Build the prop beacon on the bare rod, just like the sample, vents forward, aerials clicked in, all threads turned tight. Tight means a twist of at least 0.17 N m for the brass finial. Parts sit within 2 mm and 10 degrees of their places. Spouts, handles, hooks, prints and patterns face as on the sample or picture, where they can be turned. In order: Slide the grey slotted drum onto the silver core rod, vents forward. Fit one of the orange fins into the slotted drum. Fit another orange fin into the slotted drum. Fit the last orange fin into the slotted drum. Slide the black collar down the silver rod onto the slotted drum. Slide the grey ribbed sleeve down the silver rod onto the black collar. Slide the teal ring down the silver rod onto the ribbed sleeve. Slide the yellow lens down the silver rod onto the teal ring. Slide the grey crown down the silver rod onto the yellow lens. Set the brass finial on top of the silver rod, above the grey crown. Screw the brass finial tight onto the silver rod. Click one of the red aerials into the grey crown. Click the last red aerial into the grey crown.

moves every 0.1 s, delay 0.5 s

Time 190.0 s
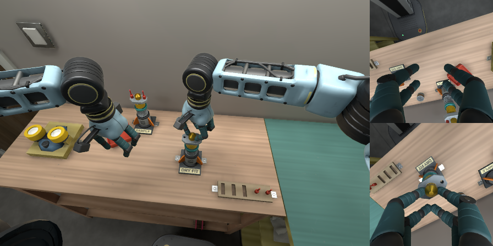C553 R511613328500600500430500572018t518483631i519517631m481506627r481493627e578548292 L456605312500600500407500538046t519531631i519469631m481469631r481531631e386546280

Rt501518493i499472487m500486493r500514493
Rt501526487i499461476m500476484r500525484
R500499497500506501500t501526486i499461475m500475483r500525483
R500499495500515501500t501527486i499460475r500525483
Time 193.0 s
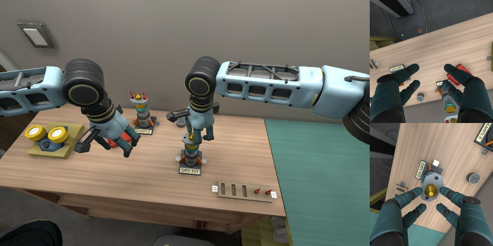C553 R512614326500600500469500595032t518476631i519524631m481521630r481479630e580548292 L456606312500600500407500538046t519531631i519469631m481469631r481531631e386546281

Rt500505500i500495500m500495500r500506500
Rt501500500i500495500m500494500r500506500
Rt500499500i500500499r500506500
Rm500495500r500506500
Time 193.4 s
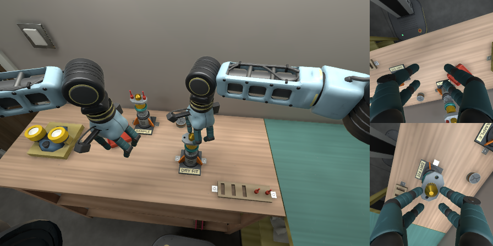C553 R512614326500600500469500595026t518479631i519522631m481521631r481479631e580548292 L456606312500600500407500538046t519531631i519469631m481469631r481531631e386547281

Rm500495500r500506500
Rm500495500r500506500
Ri500501501m500495500r500506500
Rm500494500
